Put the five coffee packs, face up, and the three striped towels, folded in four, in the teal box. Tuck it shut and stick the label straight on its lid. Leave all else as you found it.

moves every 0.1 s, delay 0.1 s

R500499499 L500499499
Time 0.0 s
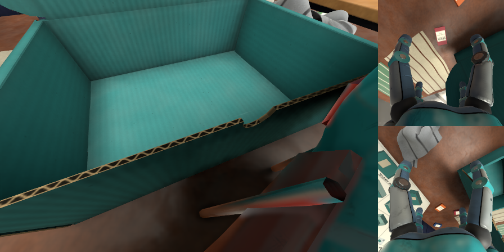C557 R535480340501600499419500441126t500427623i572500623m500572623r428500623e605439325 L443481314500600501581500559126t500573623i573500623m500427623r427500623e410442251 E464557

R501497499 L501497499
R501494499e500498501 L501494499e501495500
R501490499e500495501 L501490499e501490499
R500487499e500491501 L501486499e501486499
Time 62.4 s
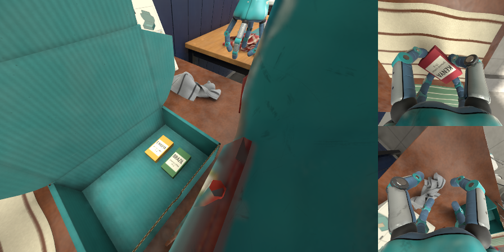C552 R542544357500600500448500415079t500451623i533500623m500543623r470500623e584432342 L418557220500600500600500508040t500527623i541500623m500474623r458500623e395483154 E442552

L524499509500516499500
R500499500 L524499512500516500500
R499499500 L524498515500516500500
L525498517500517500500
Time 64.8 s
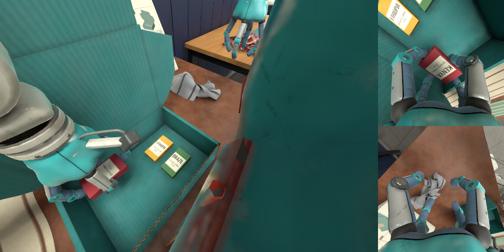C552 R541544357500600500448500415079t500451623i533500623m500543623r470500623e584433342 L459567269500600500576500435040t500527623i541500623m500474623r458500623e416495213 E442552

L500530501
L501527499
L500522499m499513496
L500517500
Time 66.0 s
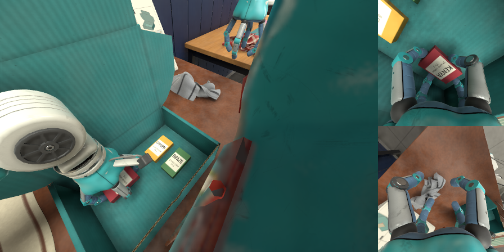C552 R541544357500600500448500415079t500451623i533500623m500543623r470500623e584433342 L459583269500600500576500435040t500527623i541500623m500474623r458500623e421503213 E442552

L501504500
L500503500
L501503499
L500499500
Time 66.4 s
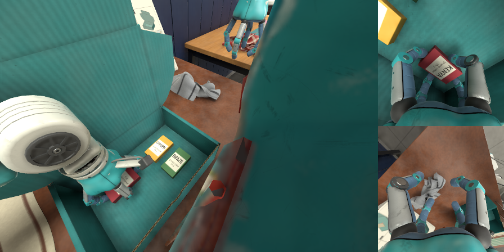C552 R541544357500600500448500415079t500451623i533500623m500543623r470500623e584433342 L459585269500600500576500436040t500527623i541500623m500474623r458500623e422504213 E442552

hold
L500499500
L501499499
hold
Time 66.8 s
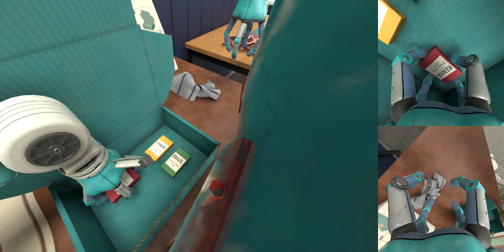C552 R541544357500600500448500415079t500451623i533500623m500543623r470500623e584433342 L459585269500600500576500436040t500527623i541500623m500474623r458500623e422504213 E442552

hold
Lt500502500i501500500m500501499r499500500
Lt500506500i506500500m500497499r494500500
hold
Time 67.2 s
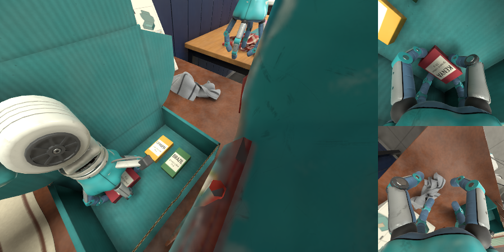C552 R541544357500600500448500415079t500451623i533500623m500543623r470500623e584433342 L459585269500600500576500435044t500530623i543500623m500473623r456500623e422504213 E442552

Lt500504500i506500500m500497500r494500500
Lt500501500i502500500m500496501r498500500
hold
Lt500499500i498500500r501500500
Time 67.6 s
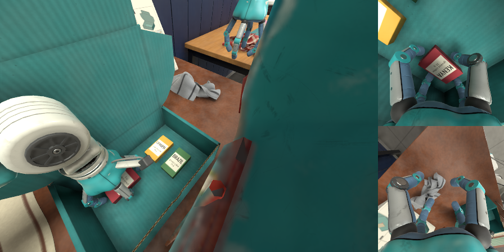C552 R541544357500600500448500415079t500451623i533500623m500543623r470500623e584433342 L459585269500600500576500435050t500533623i548500623m500470623r451500623e422504213 E442552

Li499500500m500498500
Lm500497500
Lm500497500
Lm500499500
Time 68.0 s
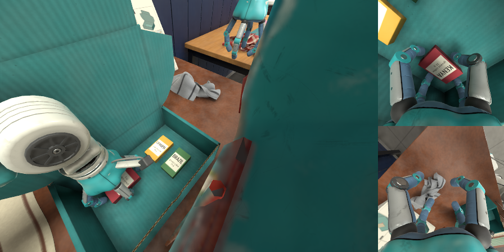C552 R541544357500600500448500415079t500451623i533500623m500543623r470500623e584433342 L459585269500600500576500435051t500533623i547500623m500468623r452500623e422504213 E442552

Lm500501500
L501496500
L501483499
L501469499
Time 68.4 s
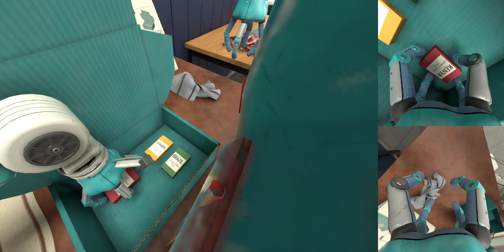C552 R541544357500600500448500415079t500451623i533500623m500543623r470500623e584433342 L459582269500600500576500435051t500533623i547500623m500468623r452500623e421503213 E442552

L501462498
L502462497
L502462496
L503465496t500501500
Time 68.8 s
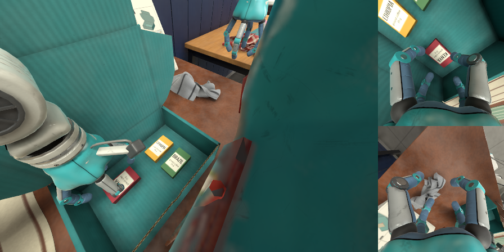C552 R541544357500600500448500415079t500451623i533500623m500543623r470500623e584433342 L460566268500600500576500435051t500533623i547500623m500469623r452500623e415494213 E442552

L502478497
hold
hold
hold
hold
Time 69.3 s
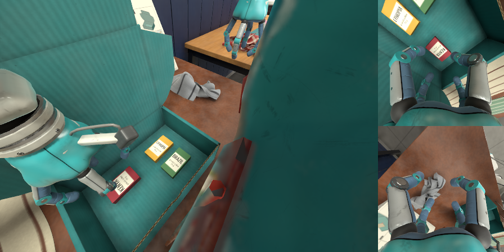C552 R541544357500600500448500415079t500451623i533500623m500543623r470500623e584433342 L460560267500600500576500436051t500533623i547500623m500469623r452500623e414491213 E442552

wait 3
L498498492500499500500t500513500m500485500r502500500
L494497484500498500500t500521500i508500500m500477500r493500500
L489495477500496500500t500520500i510500500m500477500r491500500
L486494472500495500500e482500474
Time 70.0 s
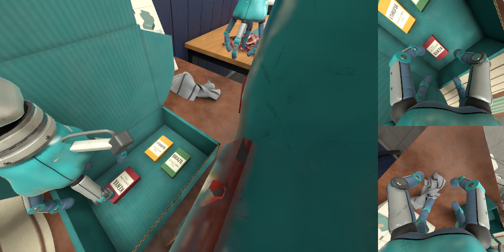C552 R541544357500600500448500415079t500451623i533500623m500543623r470500623e584433342 L458560263500600500578500437082t500549624i550500623m500453624r449500623e410490208 E442552

L482493467500494500500
L478493464500493500500t500502500
L474494463500492500500
L473497464500491500500
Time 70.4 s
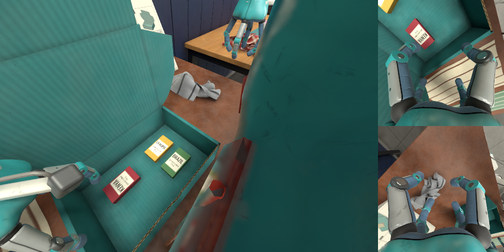C552 R541544357500600500448500415079t500451623i533500623m500543623r470500623e584433342 L449557248500600501584500445099t500556623i556500623m500444623r444500623e401488192 E442552

L471498466499490500500
L468499468499489500500
L466499471500489500500
L465499473500488500500
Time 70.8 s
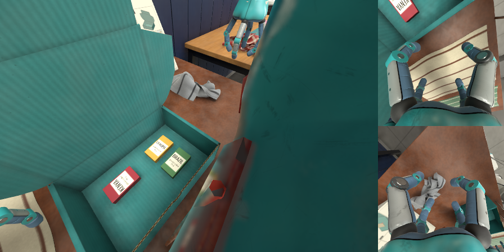C552 R541544357500600500448500415079t500451623i533500623m500543623r470500623e584433342 L435557233500600500591500459100t500557623i556500623m500443623r444500623e395485173 E442552

L463498475500487500500
L462499478500487500500
L459499483499486501500
L457499488499485501500
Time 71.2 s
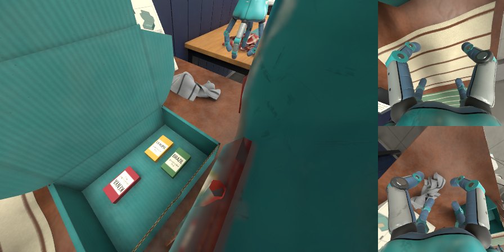C552 R541544357500600500448500415079t500451623i533500623m500543623r470500623e584433342 L418557223500600500598500478100t500557623i556500623m500443623r444500623e394480157 E442552

L457500494500486500500
L456501500501487500500
L456501506500488500500
L457501511500489500500
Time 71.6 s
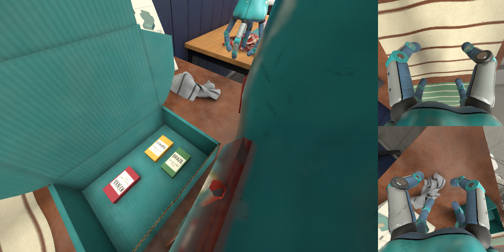C552 R541544357500600500448500415079t500451623i533500623m500543623r470500623e584433342 L399558222500600500600500499100t500557623i556500623m500443623r444500623e394478154 E442552

L458501514500490501500
L460502516500491501500
L465501516500492500500
L472500515500493500500
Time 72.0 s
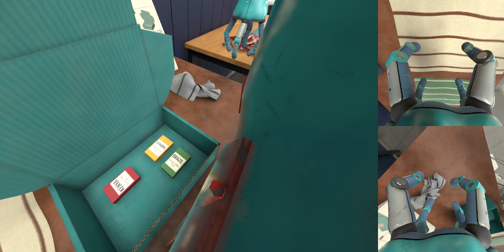C552 R541544357500600500448500415079t500451623i533500623m500543623r470500623e584433342 L380559228500600500599500514100t500557623i556500623m500443623r444500623e394480163 E442552

L479500513500495501500
L486500509500497501500
L493499504
hold
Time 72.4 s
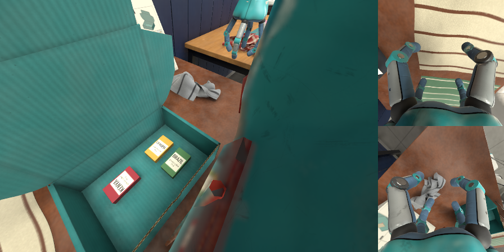C552 R541544357500600500448500415079t500451623i533500623m500543623r470500623e584433342 L372559233500600499598500521100t500557623i556500623m500443623r444500623e394482168 E442552

hold
hold
L501499500501499500500 B500500497
B500500489
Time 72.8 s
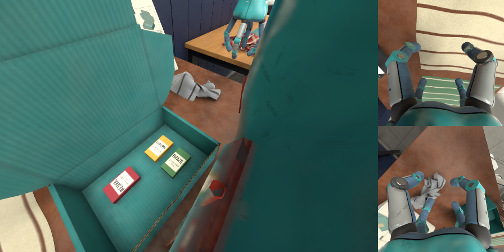C552 R541544357500600500448500415079t500451623i533500623m500543623r470500623e584433342 L372559233500600500598500521100t500557623i556500623m500443623r444500623e394482168 E442552

L501499499500500500500 B500500476
R502499499 L501498500 B500500463
L501498501 B500498454
R501499500 B500497445
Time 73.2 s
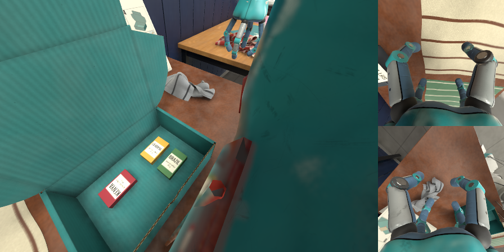C552 R541544357500600500448500415079t500451623i533500623m500543623r470500623e586433341 L372559234500600500598500521100t500557623i556500623m500443623r444500623e393482171 E442552

B500496437
L501499500 B500495431
R502499500 B501493428
R501499500 B501490425
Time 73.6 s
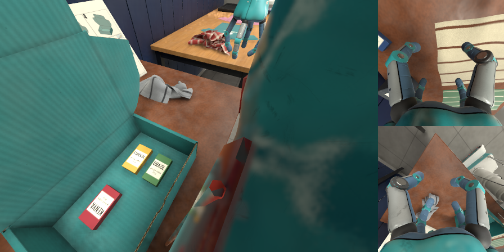C552 R541544357500600500448500415079t500451623i533500623m500543623r470500623e587432340 L372559234500600500598500521100t500557623i556500623m500443623r444500623e392482172 E442552

L500499501 B500489426
B500486428
B501484432
B501482438
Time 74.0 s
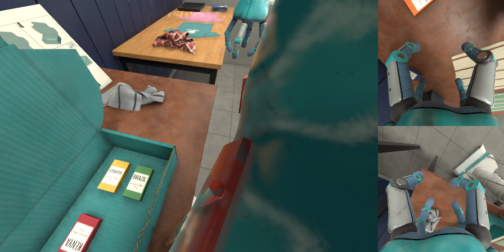C552 R542544357500600500448500415079t500451623i533500623m500543623r470500623e586432340 L372559234500600500598500521100t500557623i556500623m500443623r444500623e392482172 E442552

B502480445
B503479449
B504477462
R499499501 B504475478
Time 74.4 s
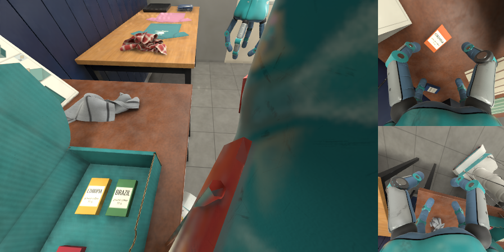C552 R542544357500600500448500415079t500451623i533500623m500543623r470500623e585432341 L372559234500600500598500521100t500557623i556500623m500443623r444500623e393482170 E442552

L499499499 B503474489
R499499500
hold
hold
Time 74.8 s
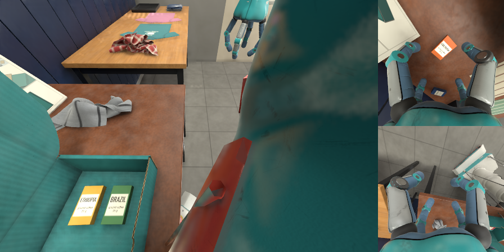C552 R541544357500600500448500415079t500451623i533500623m500543623r470500623e584433342 L372559234500600500598500521100t500557623i556500623m500443623r444500623e394482169 E442552

hold
hold
L501499499
hold
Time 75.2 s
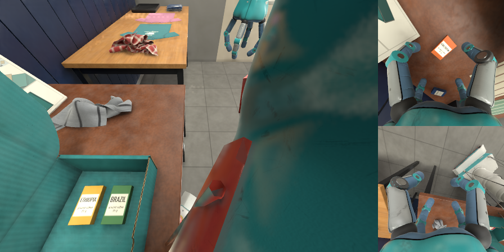C552 R541544357500600500448500415079t500451623i533500623m500543623r470500623e584433342 L372559234500600500598500521100t500557623i556500623m500443623r444500623e394482168 E442552

hold
hold
L503514498 B500500500
L505528497
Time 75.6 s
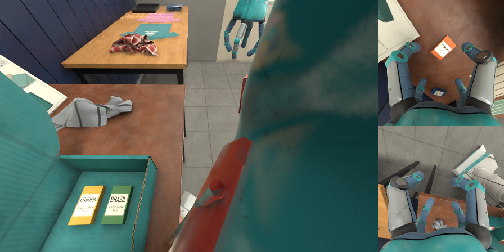C552 R541544357500600500448500415079t500451623i533500623m500543623r470500623e584433342 L372562233500600500598500522100t500557623i556500623m500443623r444500623e395483168 E442552

L506533499
L502534498
R499499500 L500535499
R499499500 L500531499
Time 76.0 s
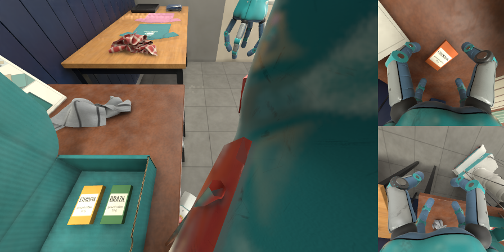C552 R541544357500600500448500415079t500451623i533500623m500543623r470500623e584433342 L373578233500600500598500521100t500557623i556500623m500443623r444500623e397492172 E442552

L501518499
hold
hold
hold
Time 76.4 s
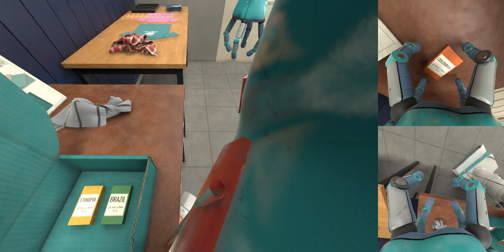C552 R541544357500600500448500415079t500451623i533500623m500543623r470500623e584433342 L373583233500600500598500521100t500557623i556500623m500443623r444500623e398495173 E442552

hold
hold
L501498500
R502499499 L500498501
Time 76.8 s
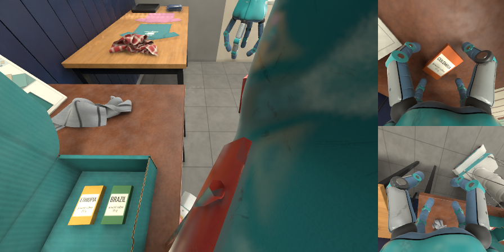C552 R541544357500600500448500415079t500451623i533500623m500543623r470500623e584433342 L373583233500600500598500521100t500557623i556500623m500443623r444500623e398495173 E442552

L500498501
hold
hold
L501500500
